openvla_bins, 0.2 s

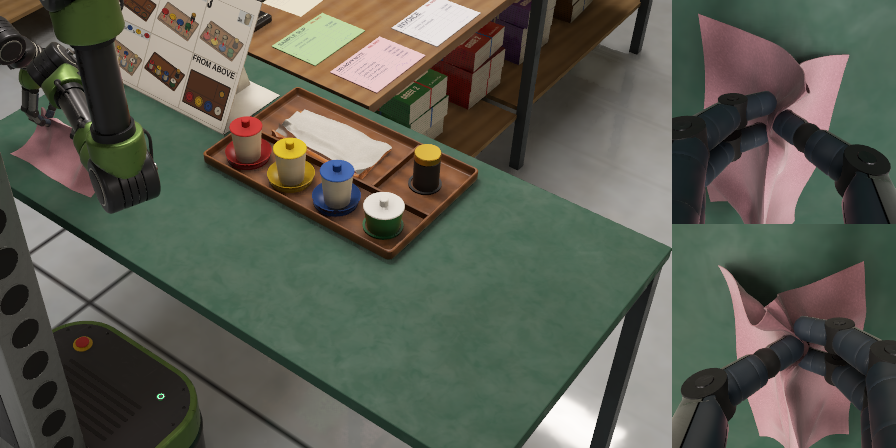R -493 -168 2132, 0 74 67, -60 54 -59, 0, tips 0 4 140, 12 15 144, -12 15 144. L -619 -234 2206, 0 75 67, 54 -56 63, 0, tips 0 0 143, 12 -14 146, -12 -16 144. Base. Camera 2168, -1 -74 -67

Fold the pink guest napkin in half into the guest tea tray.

130 118 119 128 128 128 0 128 128 128 128 128 128 128 128 128 130 119 119 129 128 128 0 128 128 128 128 128 128 128 128 128 128 128 128
